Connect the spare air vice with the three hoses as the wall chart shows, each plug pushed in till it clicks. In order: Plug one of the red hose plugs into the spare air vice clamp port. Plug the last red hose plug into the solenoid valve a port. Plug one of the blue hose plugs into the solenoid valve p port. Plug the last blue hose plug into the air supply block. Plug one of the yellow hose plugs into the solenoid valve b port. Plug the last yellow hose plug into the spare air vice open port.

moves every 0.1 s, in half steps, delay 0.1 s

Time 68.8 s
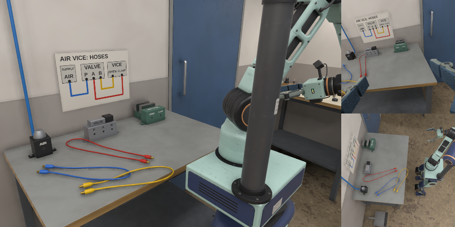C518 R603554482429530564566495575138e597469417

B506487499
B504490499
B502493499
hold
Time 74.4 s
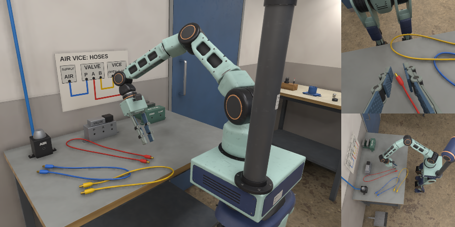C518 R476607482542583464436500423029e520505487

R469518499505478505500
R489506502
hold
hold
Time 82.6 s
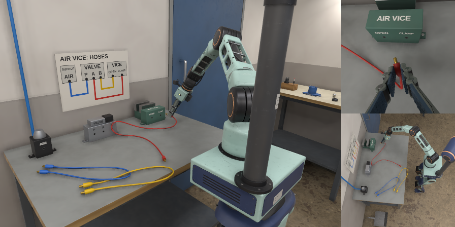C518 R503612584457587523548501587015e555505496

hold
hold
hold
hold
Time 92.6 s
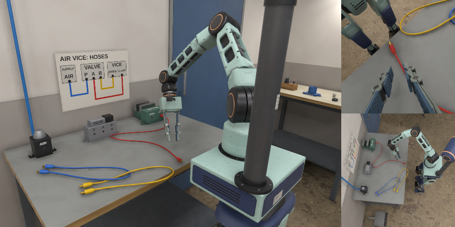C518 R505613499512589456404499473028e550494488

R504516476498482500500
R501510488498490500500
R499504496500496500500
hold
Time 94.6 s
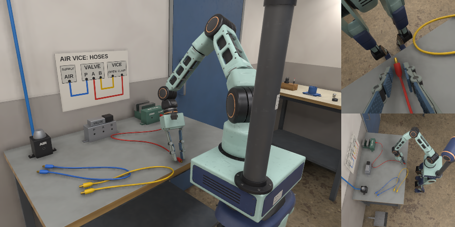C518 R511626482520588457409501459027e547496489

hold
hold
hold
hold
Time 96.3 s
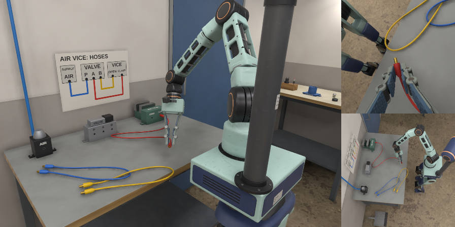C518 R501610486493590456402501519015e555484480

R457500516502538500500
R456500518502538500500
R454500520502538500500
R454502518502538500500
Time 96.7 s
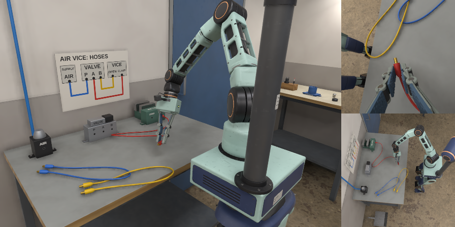C518 R491610490481590461411501546015e553483480

R456502518502540500500
R454500518502540499500
R454500520502538499500
R454500520502538499500
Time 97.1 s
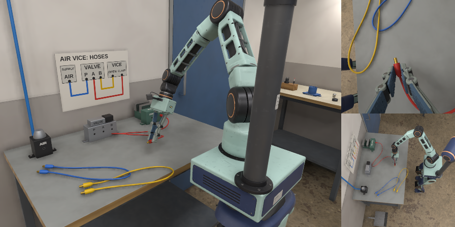C518 R481610494471591469429501570015e549483479

R456500520502538500500
R456500518502538500500
R454502518502540499500
R454502518502540499500
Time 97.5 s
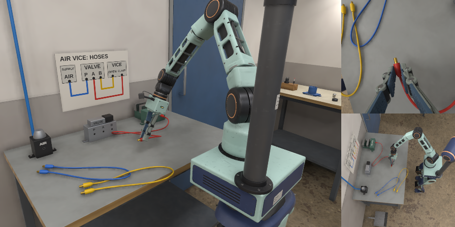C518 R472610498465591479452501587015e544482477

R456500520502538499500e472496487
R456500520502538499500
R454500518502538499500
R455500516502538499500
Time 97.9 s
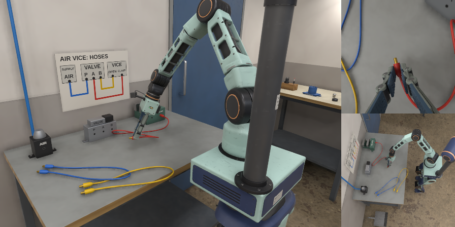C518 R462611502462592491479501598015e537481474

R456500518500540500500
R456502518500538500500
R456502518500538498500
R454502518500538498500
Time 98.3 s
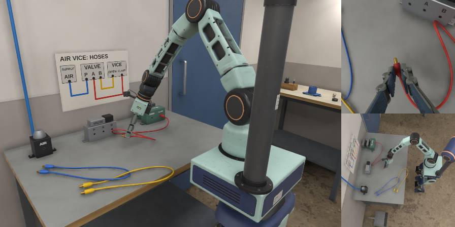C518 R452611506462592502508501600015e527481469

R454500518502538499500
R458504519500538498500
R458506521500538498500
R459510523500540498500
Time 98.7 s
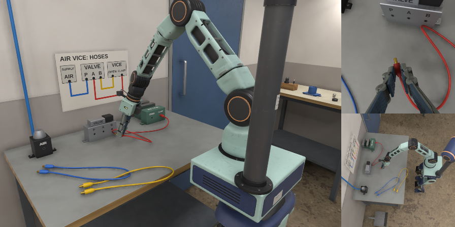C518 R443611511465593513536501593015e514483462

R461516525500540498500
R463520526500538498500
R469524527500536498500e429546460
R473526526500532498500e436548460
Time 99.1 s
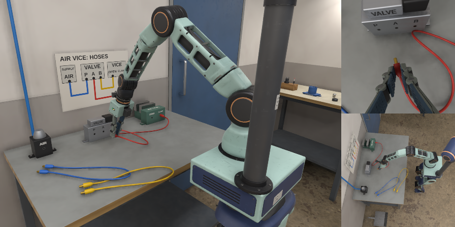C518 R435615516472594521561500579015e499490454

R479520518502522500500e454538470
R489512512502514500500
R496504507
hold
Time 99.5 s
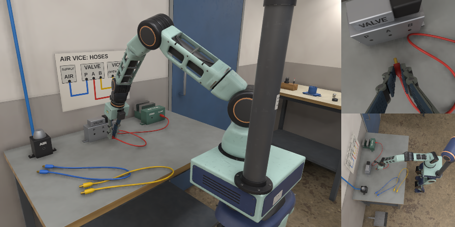C518 R431619520476594526573500569015e489498448

hold
hold
R494500509
R486500517500502500500e486520499
R480500524e479530495
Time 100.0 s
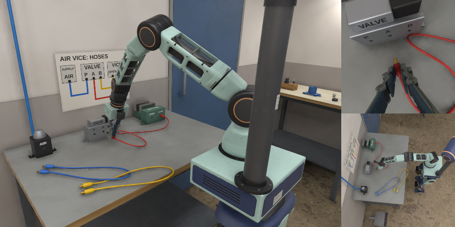C518 R430619521476594526573500569015e488499448

R475502525500502500500e476536496
R475500527e477536501
R474500529
R480500524
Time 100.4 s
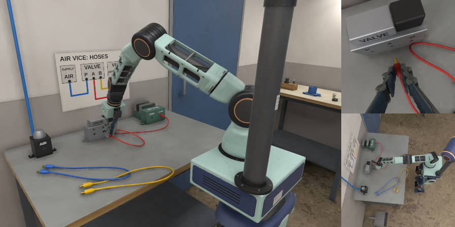C518 R425619526477594526574499567015e483506447

R486502517502502500500
R486500513
R486500513
R488498516
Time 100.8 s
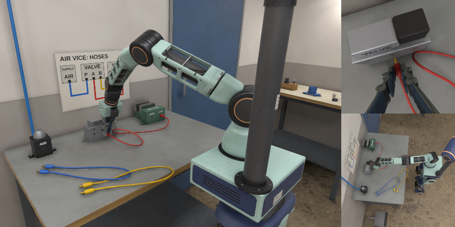C518 R421619531477594527574499567015e482511449

R485500519
R480500524501500502500
R474500529
hold
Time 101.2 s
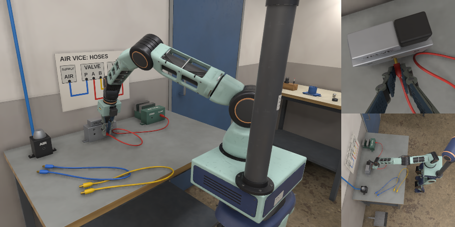C518 R421619531479595524574499567015e481515451

hold
R486494517
R493492511
R494492509
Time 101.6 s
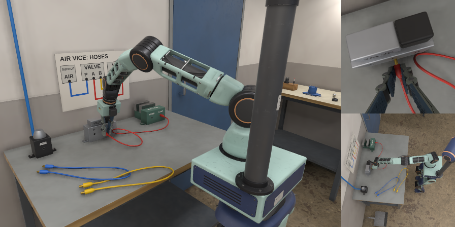C518 R420620532479595524574499567015e481515452

hold
hold
hold
R499490504
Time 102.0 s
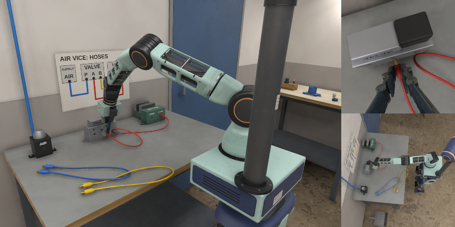C518 R420619532478594525574499567015e481514451

R505490497
R511492490
R514496485
R509496490
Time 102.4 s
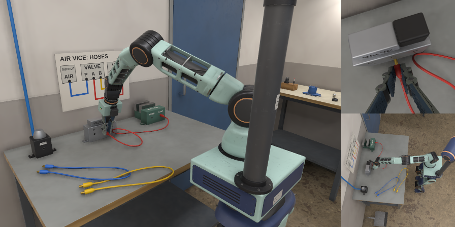C518 R422618531477594527574500567015e482511449

hold
hold
R500502500
R500502500498500500500
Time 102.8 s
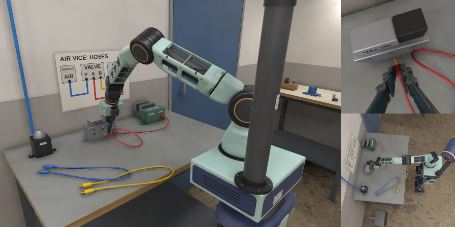C518 R423618529477594527574499567015e482509448

R495502503495498495500
R494504507490496491500
R494504507
R494502507499500498500
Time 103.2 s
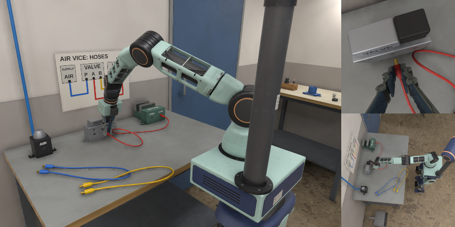C518 R422618530480595523573499568015e482512450

R492498506
R490500508500500500500
R491502510
R494500509
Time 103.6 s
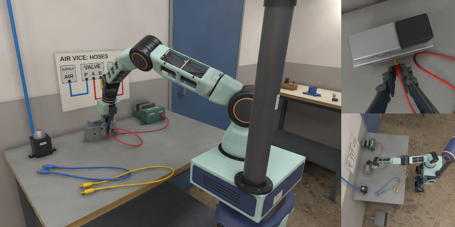C518 R420618532481596522573499568015e481515452

R494500507
hold
hold
R494500509
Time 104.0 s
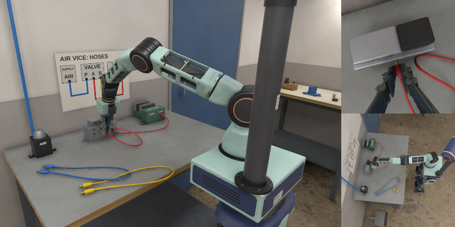C518 R419618532481596521573499568015e481517453

R488502516
R485502519
R483502519
hold
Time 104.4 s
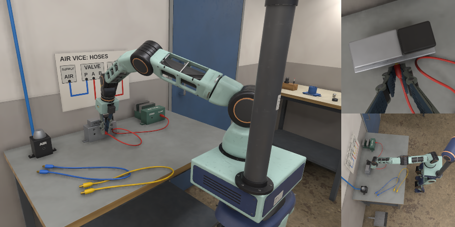C518 R418618534482596520573499568015e481519455

hold
R497502503
R505502497
R505500495
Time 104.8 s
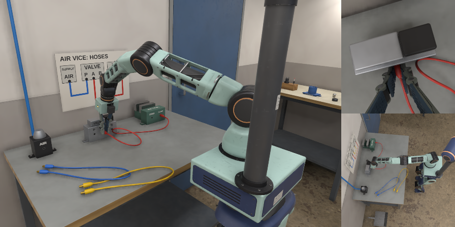C518 R418618534481596521573499568015e481520455

hold
R505500497
hold
R505500497498500500514
R505500497498500500513
